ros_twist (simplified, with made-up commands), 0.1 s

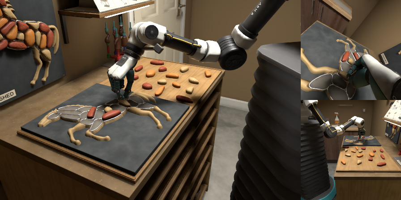R 506 -291 71, 0 0 -100, 86 51 0, 0, tips 16 40 122, 17 54 123, 6 44 67, -10 40 59, -21 40 53. Base. Camera 557 489 471, -16 -87 -47, -98 19 -1

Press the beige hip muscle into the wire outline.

twist: {linear: {x: -0.001, y: 0.000, z: 0.008}, angular: {x: 0.00, y: 0.00, z: 0.00}}
gripper: {position: 0.004}
thumb: {thumb_x: -0.003, thumb_y: -0.033, thumb_z: 0.007}
index: {index_x: -0.001, index_y: 0.032, index_z: 0.007}
middle: {middle_x: 0.000, middle_y: 0.000, middle_z: 0.025}
ring: {ring_x: 0.000, ring_y: -0.005, ring_z: 0.030}
little: {little_x: -0.001, little_y: -0.005, little_z: 0.021}
cmd_vel: {linear: {x: 0.000, y: 0.000}, angular: {z: 0.00}}
